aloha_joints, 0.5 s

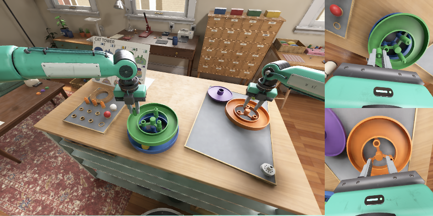R joints 95 61 -104 85 -87 80 -130, 628 -462 71, 1 1 -100, -44 -90 -2, 42. L joints 106 35 -104 111 100 -81 73, 526 117 150, 1 1 -100, -1 -100 -1, 17. Torso joints 627. Base. Camera 137 -2 560, 70 0 -71, 0 -100 0
[1.849, 0.607, -1.818, 1.939, 1.737, -1.414, 1.278, 0.16, 1.655, 1.070, -1.807, 1.490, -1.511, 1.397, -2.274, 0.38, 0.627, 0.000, 0.000, 0.000]

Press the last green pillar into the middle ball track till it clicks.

[1.817, 0.537, -1.816, 1.952, 1.711, -1.390, 1.375, 0.00, 1.655, 1.070, -1.807, 1.490, -1.511, 1.396, -2.273, 0.38, 0.627, 0.000, 0.000, 0.000]
